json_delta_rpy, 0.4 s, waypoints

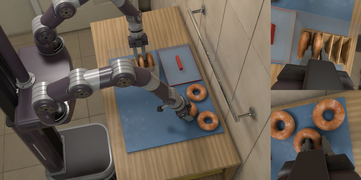R 645 -199 25, 43 2 -90, 4 -100 0, 40. L 480 143 93, 0 -42 -91, -100 -2 0, 31. Base. Camera 365 -935 1392, 3 56 -83, 98 -17 -8

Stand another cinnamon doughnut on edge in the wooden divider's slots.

{"right": {"position": {"x": -7.5, "y": 5.6, "z": 72.2}, "rotation": {"roll": 2.2, "pitch": -0.2, "yaw": -0.5}, "grip": 0.40}, "left": {"position": {"x": -0.4, "y": 1.9, "z": 77.1}, "rotation": {"roll": -1.8, "pitch": 2.0, "yaw": 3.6}}, "base": {"forward": 0.0, "left": 0.1, "turn_left": 0.0}}
